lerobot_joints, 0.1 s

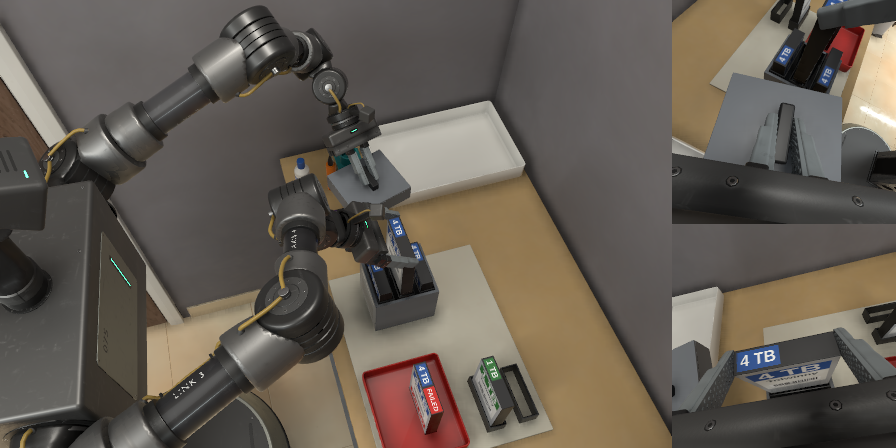R joints 100 -22 -106 73 -74 -39 0, 620 148 286, 80 7 -60, 9 -100 1, 102. L joints 113 15 144 83 77 14 -64, 594 332 255, 25 -66 -71, -94 -35 0, 15. Torso joints 810. Base. Camera 429 -443 1301, 6 54 -84, 98 -18 -4
{"right_j1.pos": 99.5, "right_j2.pos": -21.6, "right_j3.pos": -106.2, "right_j4.pos": 72.7, "right_j5.pos": -73.9, "right_j6.pos": -38.9, "right_j7.pos": -0.1, "right_grip.pos": 92, "left_j1.pos": 112.9, "left_j2.pos": 15.0, "left_j3.pos": 144.5, "left_j4.pos": 83.2, "left_j5.pos": 77.0, "left_j6.pos": 14.0, "left_j7.pos": -64.4, "left_grip.pos": 14, "t1.pos": 809.5, "forward.pos": 0.0, "left.pos": 0.0, "turn_left.pos": 0.0}

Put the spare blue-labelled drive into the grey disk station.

{"right_j1.pos": 97.7, "right_j2.pos": -22.0, "right_j3.pos": -108.6, "right_j4.pos": 72.4, "right_j5.pos": -72.0, "right_j6.pos": -40.0, "right_j7.pos": 0.4, "right_grip.pos": 83, "left_j1.pos": 113.1, "left_j2.pos": 15.0, "left_j3.pos": 144.4, "left_j4.pos": 83.4, "left_j5.pos": 77.1, "left_j6.pos": 14.0, "left_j7.pos": -64.5, "left_grip.pos": 0, "t1.pos": 809.1, "forward.pos": 0.2, "left.pos": 0.0, "turn_left.pos": 0.0}
